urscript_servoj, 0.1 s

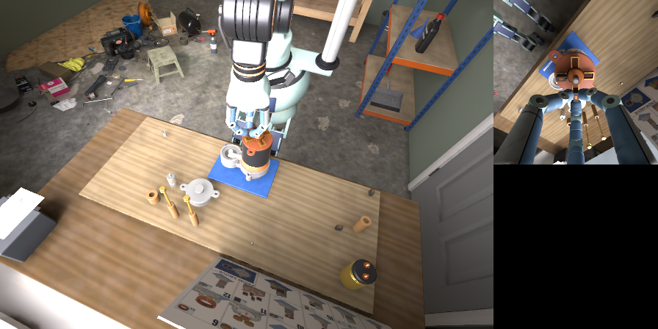R joints -11 8 109 0 54 -4, 410 85 1021, 0 4 -100, 97 25 1, 6, tips 0 -11 147, 10 5 147, -8 5 145. Torso joints 251. Base. Camera 782 206 1438, -54 -17 -82, -36 93 4
servoj([-0.1851, 0.1373, 1.8997, 0.0082, 0.9433, -0.0740])
rq_move(244)
set_thumb([0.000, -0.011, 0.147])
set_index([0.010, 0.005, 0.147])
set_middle([-0.008, 0.005, 0.145])
set_torso([0.251])
set_base([0.000, 0.000, 0.0000])

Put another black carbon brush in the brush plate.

servoj([-0.1866, 0.1437, 1.9151, 0.0110, 0.9176, -0.0750])
rq_move(255)
set_thumb([0.000, -0.002, 0.142])
set_index([0.001, -0.005, 0.140])
set_middle([-0.003, 0.002, 0.142])
